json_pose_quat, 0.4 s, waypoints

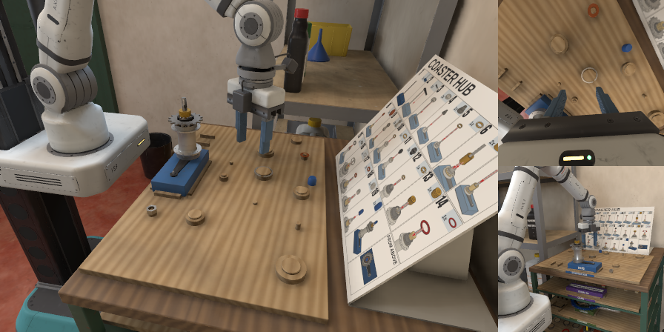R 548 -107 953, 0 0 -100, 80 -59 0, 57. Camera 618 -668 1241, -11 84 -52, 99 16 4
{"arm": {"position": [0.548, -0.107, 0.953], "rotation": [0.002, -0.893, -0.450, 0.002], "gripper": 0.057}}

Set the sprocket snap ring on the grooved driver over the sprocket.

{"arm": {"position": [0.575, -0.108, 0.917], "rotation": [0.003, -0.877, -0.481, 0.000]}}
